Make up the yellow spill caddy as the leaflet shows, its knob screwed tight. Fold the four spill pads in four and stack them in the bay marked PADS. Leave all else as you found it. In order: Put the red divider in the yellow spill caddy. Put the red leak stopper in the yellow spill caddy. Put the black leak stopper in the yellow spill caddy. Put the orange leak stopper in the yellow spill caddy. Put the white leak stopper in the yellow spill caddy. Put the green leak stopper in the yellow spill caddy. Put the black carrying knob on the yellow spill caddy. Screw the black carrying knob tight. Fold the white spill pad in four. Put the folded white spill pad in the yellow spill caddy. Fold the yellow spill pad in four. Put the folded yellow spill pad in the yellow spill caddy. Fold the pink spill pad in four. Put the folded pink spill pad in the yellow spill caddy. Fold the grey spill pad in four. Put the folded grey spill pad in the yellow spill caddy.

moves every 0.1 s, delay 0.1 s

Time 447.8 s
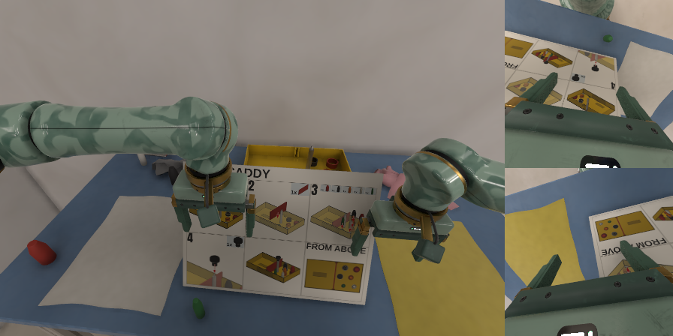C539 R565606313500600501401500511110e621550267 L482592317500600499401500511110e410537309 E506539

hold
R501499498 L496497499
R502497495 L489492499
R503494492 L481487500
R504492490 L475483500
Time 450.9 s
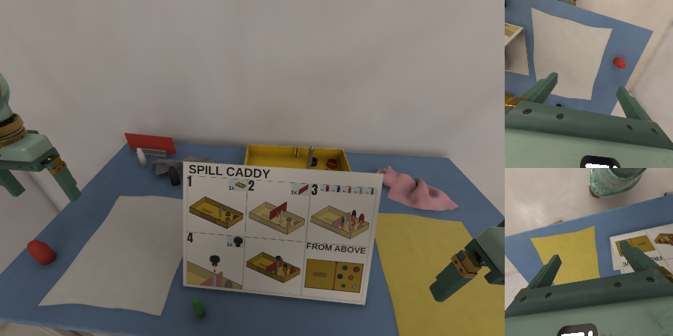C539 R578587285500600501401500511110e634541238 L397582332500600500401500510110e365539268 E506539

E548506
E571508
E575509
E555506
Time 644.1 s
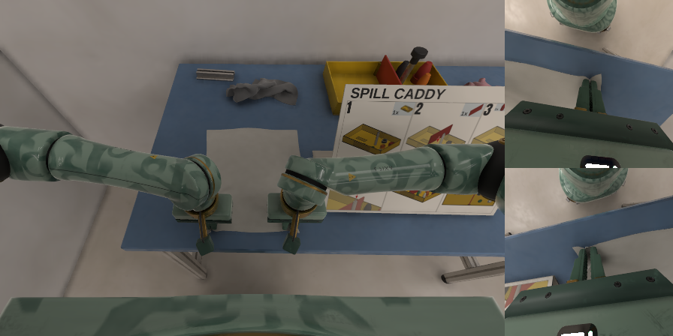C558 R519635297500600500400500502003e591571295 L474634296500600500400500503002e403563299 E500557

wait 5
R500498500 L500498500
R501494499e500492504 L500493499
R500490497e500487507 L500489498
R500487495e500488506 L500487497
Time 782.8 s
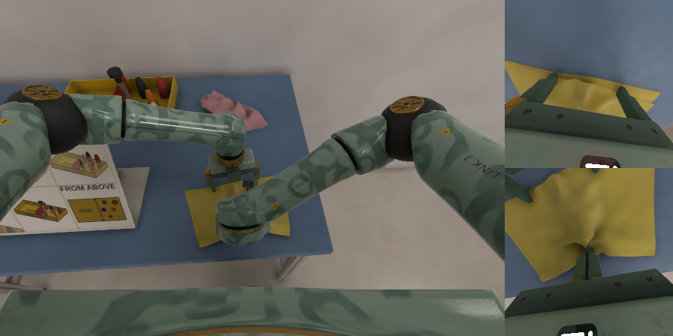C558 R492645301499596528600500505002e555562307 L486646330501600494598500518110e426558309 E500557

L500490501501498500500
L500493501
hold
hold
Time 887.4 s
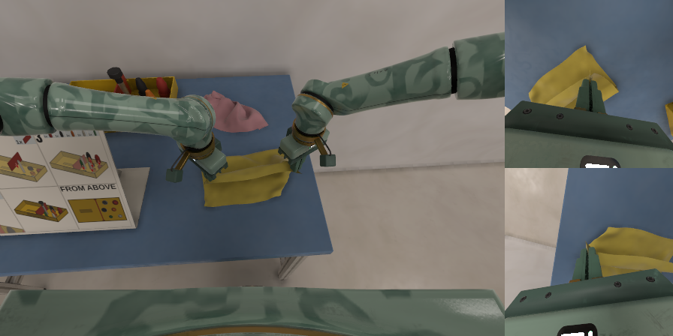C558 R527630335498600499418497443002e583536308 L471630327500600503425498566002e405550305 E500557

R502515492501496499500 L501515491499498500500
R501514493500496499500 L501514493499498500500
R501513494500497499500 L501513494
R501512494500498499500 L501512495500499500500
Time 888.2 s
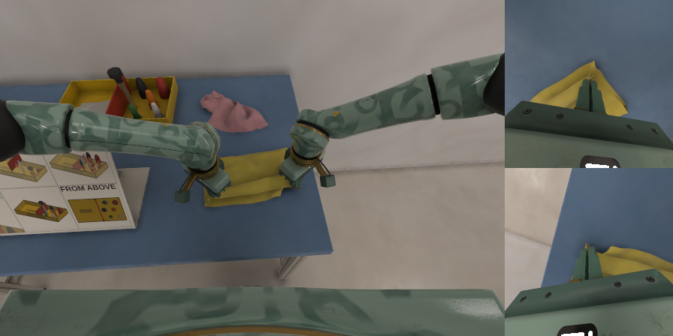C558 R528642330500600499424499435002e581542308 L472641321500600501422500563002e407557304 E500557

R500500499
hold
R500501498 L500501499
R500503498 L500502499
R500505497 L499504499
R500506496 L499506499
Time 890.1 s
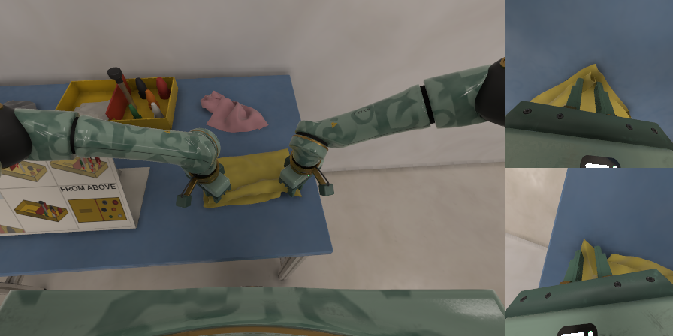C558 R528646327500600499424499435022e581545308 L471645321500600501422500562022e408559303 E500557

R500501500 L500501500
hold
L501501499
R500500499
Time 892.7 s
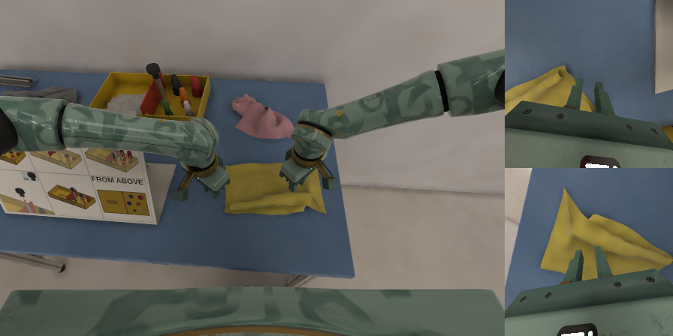C558 R528639327500600499424499435022e582540308 L471638321500600501422500562022e406555304 E500557

R502496501500502500517 L504496494500498499517
R504492503500505501500 L509492487500496499500
R505490505500506501500 L512490484500495499500
R504490507500507501500 L513490483500494499500
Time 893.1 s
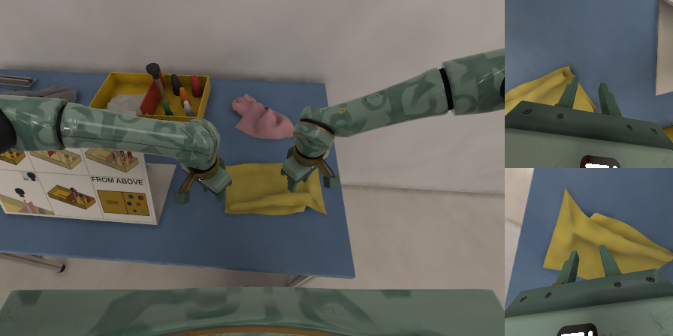C558 R529637328499600499422499438039e584539307 L473637318501600501420500560039e407554304 E500557

R503490510499508501500 L515490483501493499500
R502491512499508501500 L517491482501492499500
R500493513499509500500 L520493482500491498500
R497495514499510500500 L522495483500491498500
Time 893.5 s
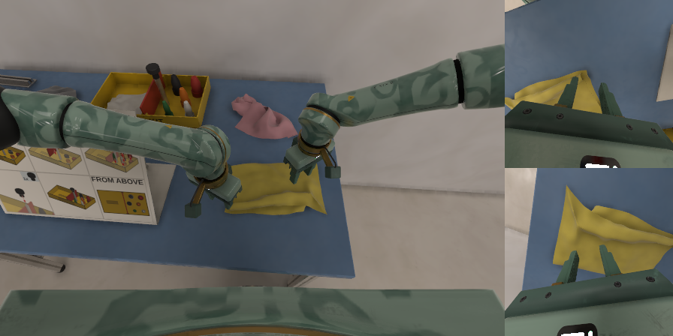C558 R530633332497600499415497447039e586537307 L479633311502600502414501551039e410553306 E500557

R495498516498511500500 L524498485500490499500
R493500517498511500500 L526499488501490500500
R490500518499512500500 L529499492501489500500
R488499519498512499500 L531499496501488499500
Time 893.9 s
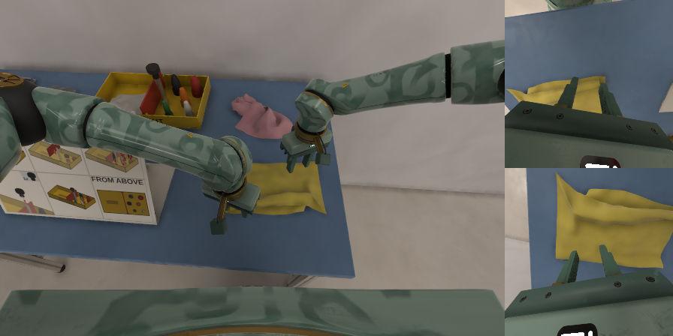C558 R528632339497600496408496462039e582539308 L490632304503600503407501538039e420553309 E500557

R485500517498512499500 L531500500500488499500
R484500515498512499500 L529500503500489500500
R485501511498511499500 L526501504501489500500
R486503508498510498500 L523503504501490500500
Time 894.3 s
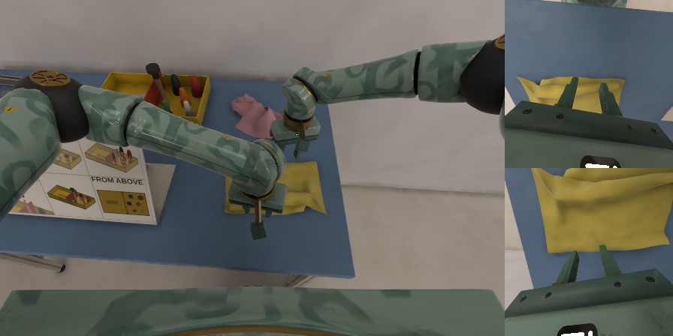C558 R523632346497600493402496480039e573542310 L503632304502600504402501521039e433554311 E500557

R487506505498509498500 L521506505501491500500
R487509503498508498500 L518509506501491500500
R489510502498507498500 L515510506501492500500
R491509500498506498500 L512509506501493500500
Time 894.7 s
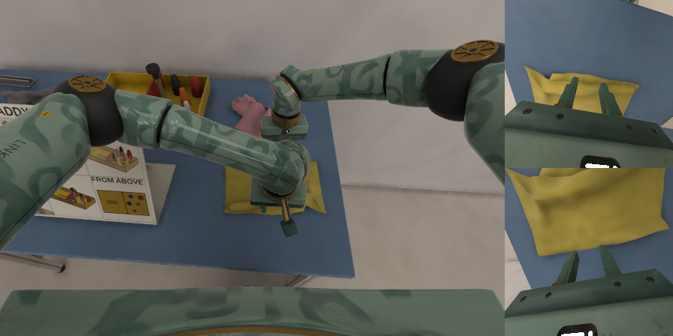C558 R517634349498600490400498493039e564546311 L511634306501600506400500508039e443556310 E500557

R495505500 L507506504501496500500
R498501500500501499500
R500500499
hold
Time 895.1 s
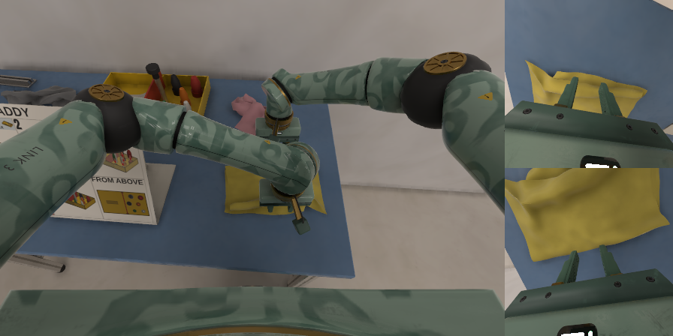C558 R514638349500599488400500500039e559549311 L516637308500600507400500499039e447558309 E500557

hold
R500502500 L499502500
R499505500499499500500 L499506500499500500500
R498509499499498500500 L498510501498499500500
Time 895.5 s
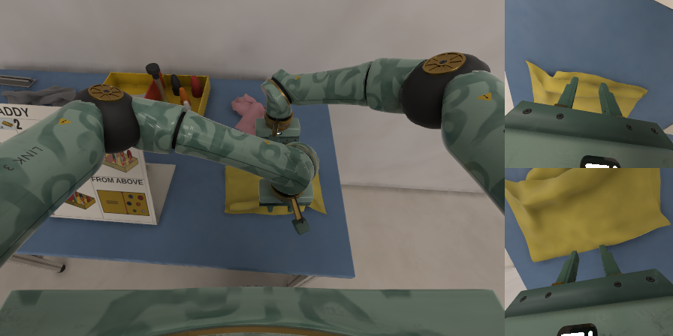C558 R514638349500599488400500500039e559549311 L515637308500600507400500500039e447558309 E500557

R498511499499498500500 L498512501498499500500
R499512499498499500500 L497512501498499500500
R499511498498499500500 L498512500498499500500
R499509499499498500500 L498510501498500500500
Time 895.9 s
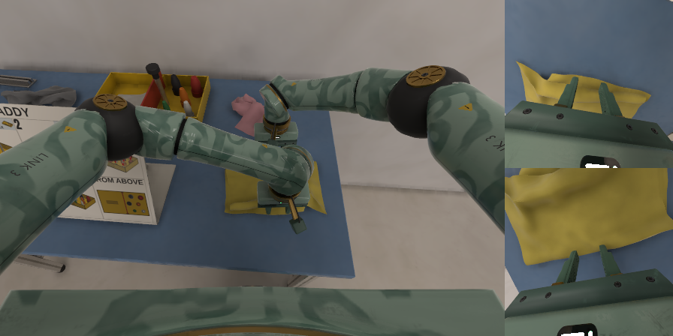C558 R514643349501599485400500497039e555553310 L515642309500600504400500498039e447562308 E500557

R499507499 L499507501
L499504500499500500500
L500501499
hold
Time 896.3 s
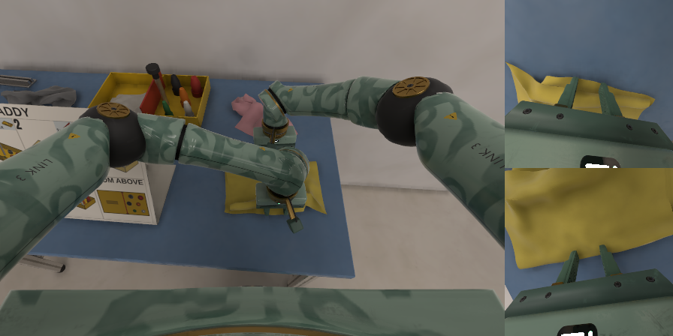C558 R513646349501599484400500496039e553556309 L514646309500600501400500498039e447564307 E500557

R500500500
hold
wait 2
R500500499 L500501499
R500501499
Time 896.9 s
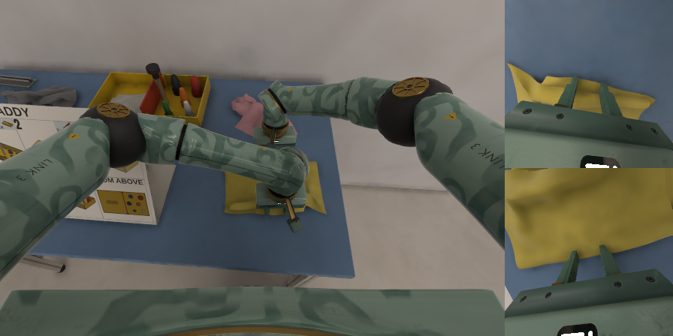C558 R513646349501599484400500496039e553556309 L514646309500600501400500498039e447564307 E500557

R500502499 L500502500
R500502500 L500502500
R500502500 L500502500
R500502499 L500502500
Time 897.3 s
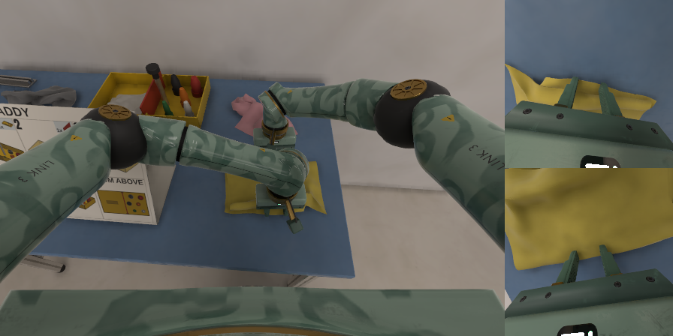C558 R513647349501599484400500496039e553557309 L514647309500600501400500498039e447565306 E500557

R500503499 L500502500
L500503500
hold
hold
R500503499500500501490 L499502500500500500490
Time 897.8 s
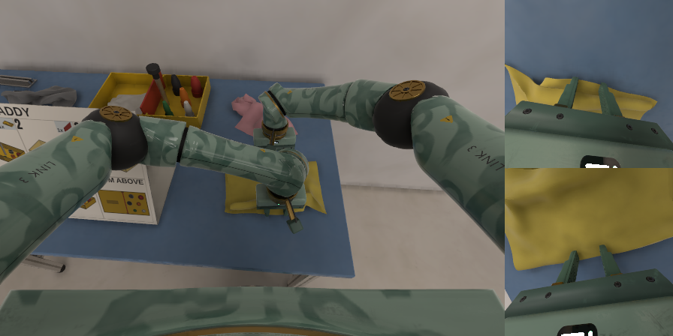C558 R513647349501599485400500496039e553557309 L514647309500600501400500498039e447565307 E500557

R500502499500500501490 L499502500500500500490
R500502499499500500490 L500502500500500500490
R500502499499500500490 L500502500500500500490
R500502499500500500490 L499502500500500500490
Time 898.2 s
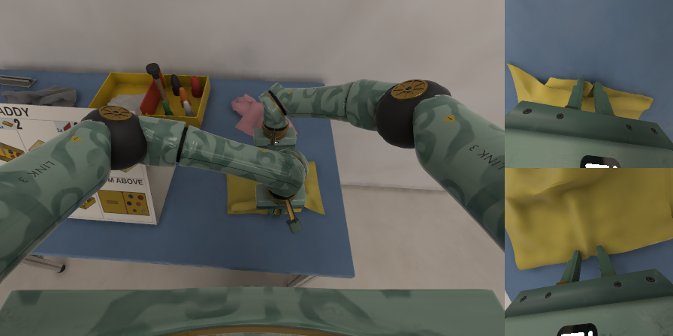C558 R513647349501599485400500496030e553557309 L514647309500600501400500498020e447565307 E500557

R500501499500500500490 L499502500500500500490
R500501499500500500490 L499502499500499500495
R500502500500500500490 L499502499500499500495
R500502500500500500495
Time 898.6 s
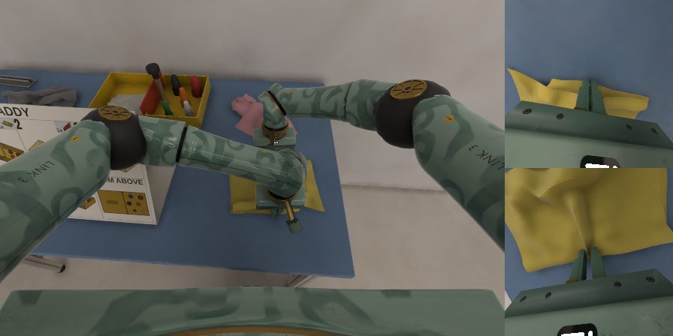C558 R513647349501599485400500496010e553557309 L514647309500600502400500498003e447565307 E500557

R500502499500500500495
hold
hold
hold
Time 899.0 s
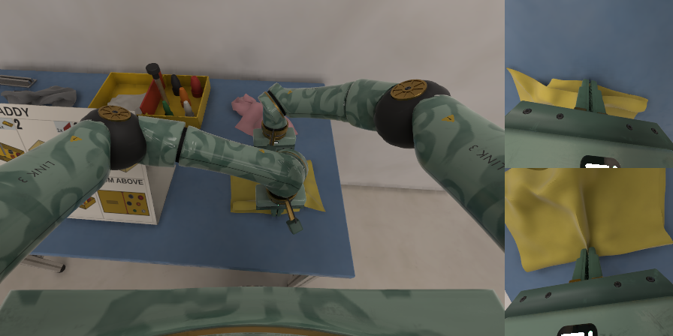C558 R513647349501599485400500496003e553557309 L514647309500600502400500497003e447565307 E500557

hold
hold
hold
hold
L500503500
hold
L499502499
hold
hold
hold
hold
hold
hold
hold
hold
L500503499
hold
hold
L500502499
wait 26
R501498500 L500499500
R501494499 L500494500
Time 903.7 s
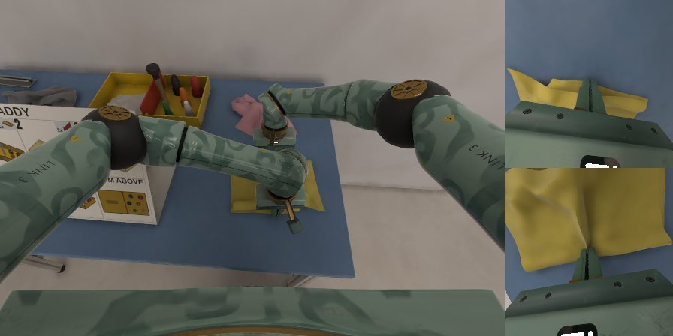C558 R513647349501599485400500496003e553557309 L514647309500600502400500497003e447565307 E500557

R500488499 L500488500
R500482499 L500482500
R500479499 L500479499
R500480499 L500479500
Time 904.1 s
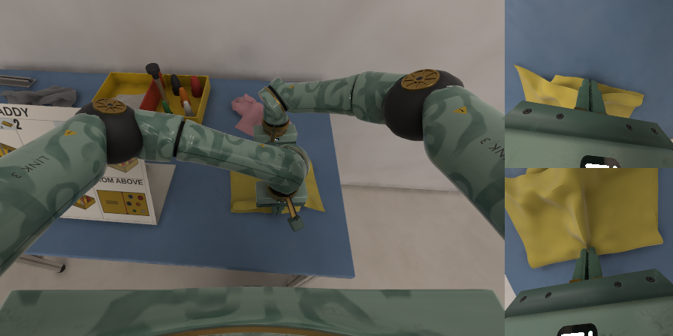C558 R513642349501599485400500496003e556553310 L514643309500600502400500497003e446562308 E500557

R500487499 L500487500
hold
R500499499499500500500
hold
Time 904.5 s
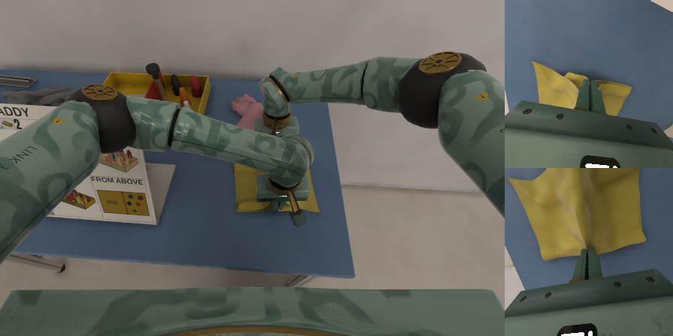C558 R513637348501599485400500496003e558549311 L514637309500600502400500497003e445559309 E500557

hold
R500491500 L500491500
R500481500 L501481500501500500500
R500476500 L501476500
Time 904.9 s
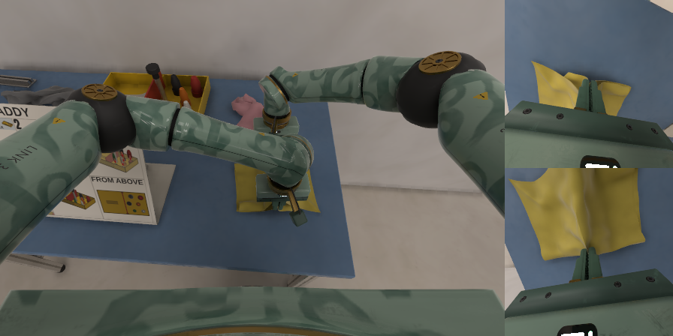C558 R513635348501599484400500496003e558548311 L514636309500600501400500497003e445558309 E500557

R500476499 L500476499501500500500
R500475500 L500475500501500500500
R500475500501499500500 L501474500
R500474499 L501474500501500500500
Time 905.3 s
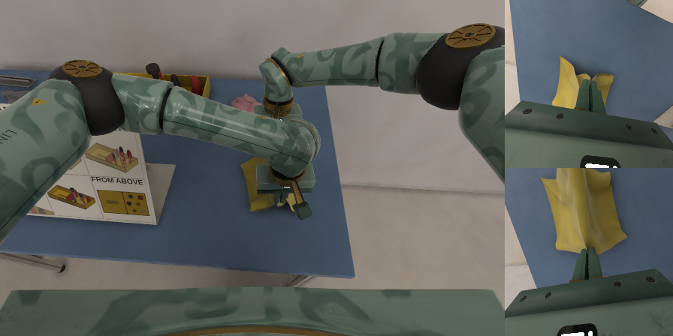C558 R513625348501599485400500496003e561540312 L514625309500600503400500497003e444550311 E500557

R500474499500500500500 L501474499
R500474500 L500474500501500500500
R500475500 L500475500501500501500
R500476499500500500500 L500476500501500501500
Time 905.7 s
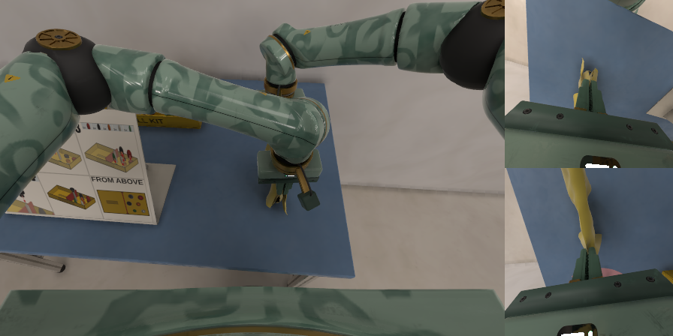C558 R513614348501599485400500495003e563533312 L514614309501600505400501497003e444542312 E500557

R500478499 L501477500502500500500
R500480500501501500500 L500479500
R500481501 L499481500501501501500
R501482503500503501500 L498482503501503501500
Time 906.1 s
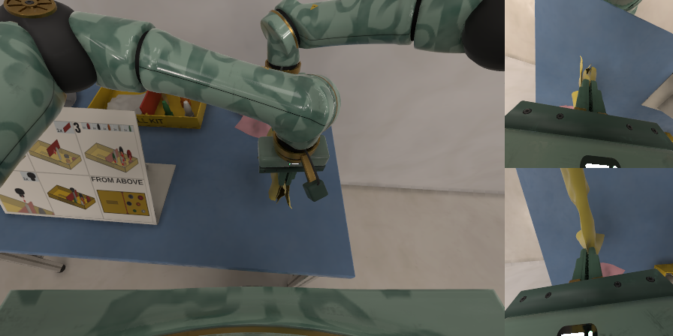C558 R513604348500599486400500496003e565527311 L514604309500600507400500497003e444534313 E500557

R502483504500505501500 L496483505501505501500
R503484506501508502500 L493484507501507503500
R504485507501510503500 L492485509502509504500
R505485509501512504500 L491485511502512504500e494496500
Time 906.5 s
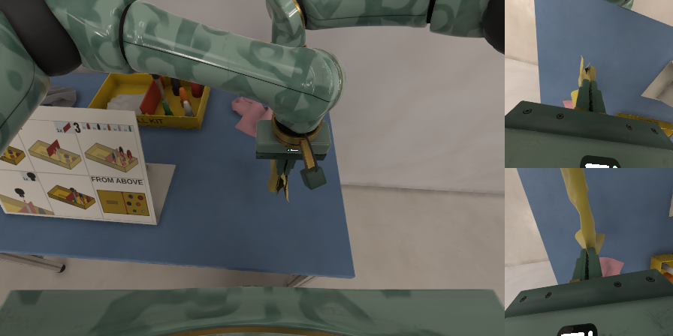C558 R514596350497599487400498503003e567523310 L513596311498600509400498505003e442528312 E500557

R506486511501513504500 L490485514502514504500
R506486512502515504500 L487487516502515505500
R506487511502516504500 L486487518502515505500
R506488511503517505500 L487488519503516505500
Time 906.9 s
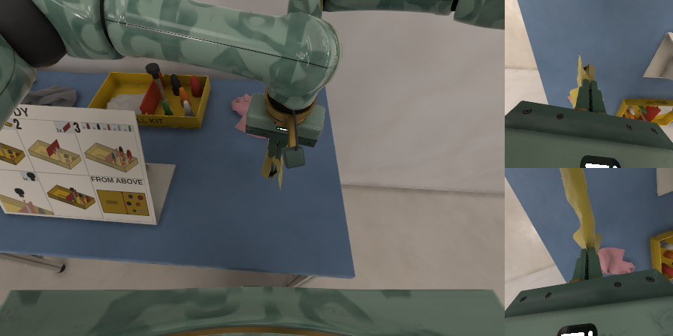C558 R516590355489599491403491523003e572521309 L508590318495599513403491525003e439526312 E500557

R506488512503518505500 L487488521504517505500
R507488512503518505500 L487488522504518505500
R505489512504517504500 L487488523504517505500
R504489511504516504500 L488490522504516505500
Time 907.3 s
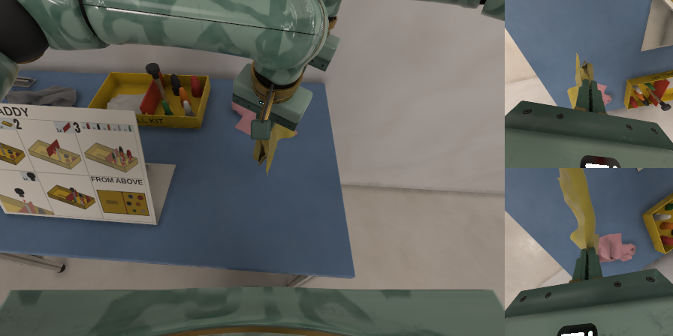C558 R519585360480598499414483547003e578520307 L503585327492598519414483548003e434525312 E500557

R504489510504516503500 L488490522504515504500
R504490509504514503500 L490490521504514504500
R503490509504513503500 L491490520504513503500e492507500
R502490510504513502500 L491490521504513503500
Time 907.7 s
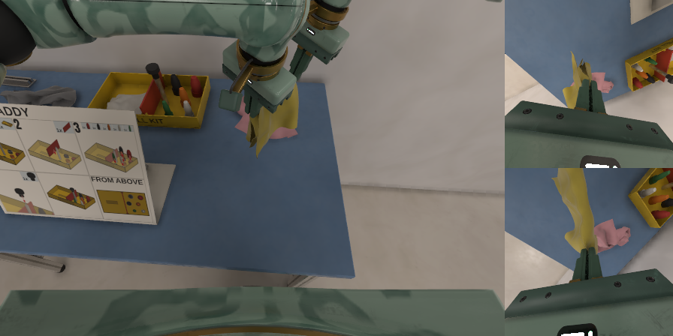C558 R521580365476597510428475565002e583519306 L498580337491596526429476566003e431526312 E500557

R502490510504513502500 L491490521504513503500
R501491509504513502500 L491491521504512503500
R501491509505513502500 L492491522504512502500
R501491510505513501500 L493491522505512502500
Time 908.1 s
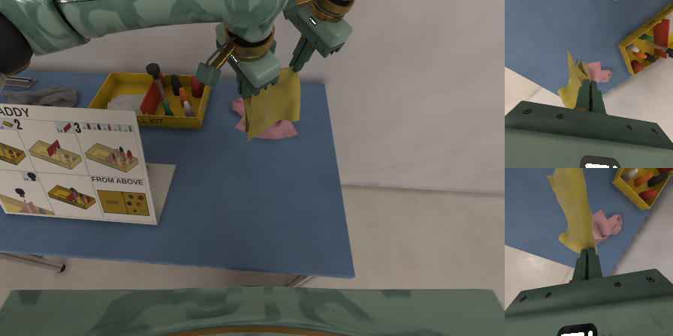C558 R522577369476595520443469576002e584517305 L494576346494594533444469577003e427529312 E500557

R501492510504512501500 L493491522505512502500
R500492510504512501500 L493492523504511502500
R500492510505512501500 L494493522504511502500
R500493509505512500500 L494493521504511501500
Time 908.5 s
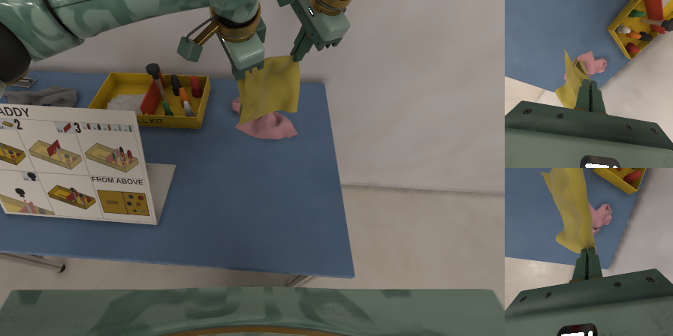C558 R523573374479593531459463583002e584516305 L492573357498592540459463584003e424532312 E500557

R499493509504511500500 L494493521504511501500
R499493509504511500500 L495493521505511501500e498512500
R499494509504511500500 L495494522505510501500e499512500
R499495509504510500500 L495494521504510500500e498507500
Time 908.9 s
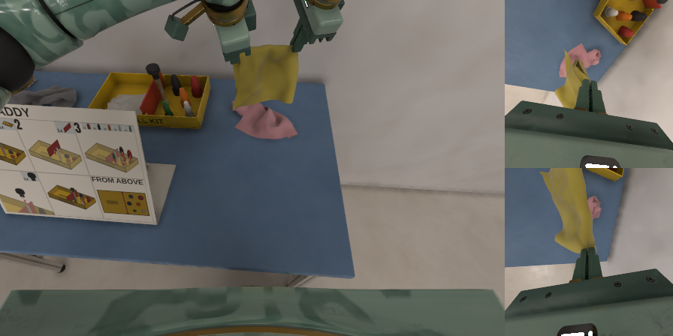C558 R522570378485590540474457587002e582514305 L490570366503589545475457587003e423536312 E500557

R499494509504510500500 L496494520504510500500
R498495509504510499500 L496495519504509501500
R498495509504509499500 L497496518504508501500
R498496508504509499500 L498496517504508500500
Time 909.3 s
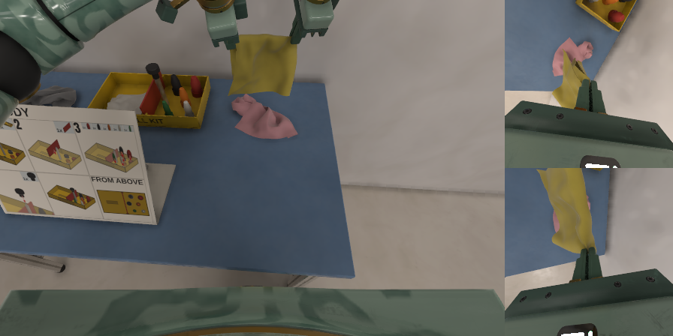C558 R522568383491588547487452587002e577512306 L488567376510587549488453587003e422538312 E500557

R499496508504509499500 L497496517503508500500
R498496507503508500500 L497496516503507500500
R498496507503507500500 L498497514503506500500
L499498508502504500500
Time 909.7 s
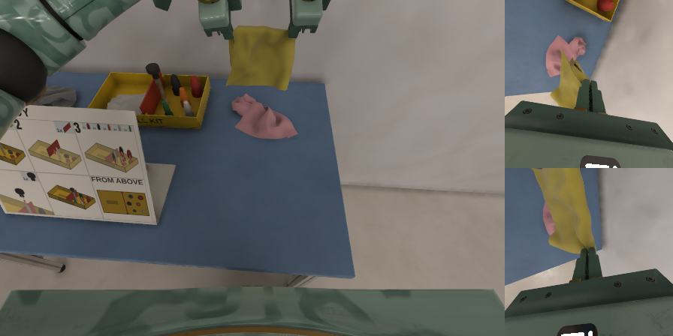C558 R521566386499585552498448585002e573511306 L487566383516585551498449586003e423539312 E500557

hold
R500499499
hold
hold
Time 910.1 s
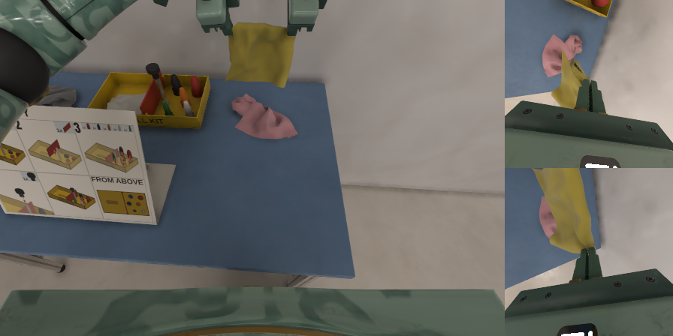C558 R521566387500585553501447585002e571511307 L487565386517584552501447585003e424540312 E500557

hold
hold
hold
hold
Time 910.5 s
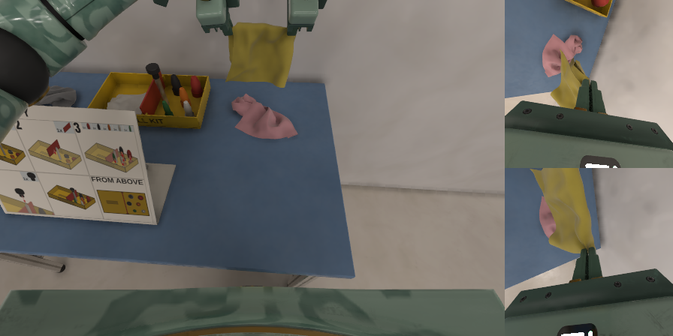C558 R521566387500585553501447585002e571511307 L487566386517584552501447585003e424540312 E500557

hold
hold
hold
hold
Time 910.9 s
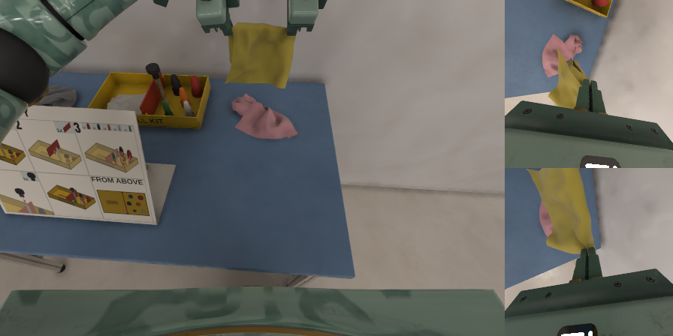C558 R521566387500585553501447585002e571511307 L487566386517584552501447585003e424540312 E500557

hold
hold
hold
hold
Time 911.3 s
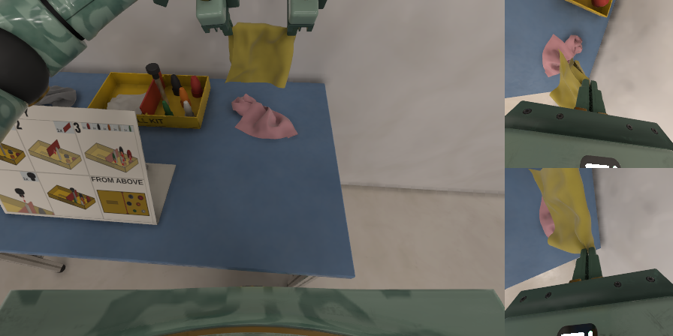C558 R521566387500585553501447585002e571511307 L487566386517584552501447585003e424540312 E500557

hold
hold
hold
Le497496499
